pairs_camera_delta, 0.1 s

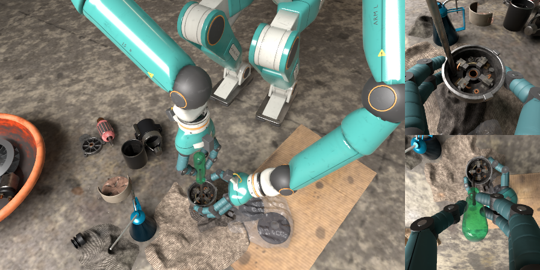R -10 70 691, 4 63 77, 71 -56 42, 13, tips 0 -15 145, 12 12 145, -12 18 146. L 2 165 852, -84 25 48, 14 -76 63, 72, tips 0 46 145, 12 -43 146, -12 -43 146. Camera 846, -4 -63 -78

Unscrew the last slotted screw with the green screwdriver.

R: position x=-1 y=+2 z=+2 rotation rx=-0.3 ry=-16.8 rz=-20.5 grip=-13 thumb thumb_x=+0 thumb_y=+27 thumb_z=-14 index index_x=+0 index_y=-20 index_z=-10 middle middle_x=+0 middle_y=-28 middle_z=-14 | L: position x=+2 y=+0 z=-1 rotation rx=-0.1 ry=+2.8 rz=+2.9 grip=-15 thumb thumb_x=+0 thumb_y=-34 thumb_z=-8 index index_x=+0 index_y=+29 index_z=-5 middle middle_x=+0 middle_y=+28 middle_z=-5
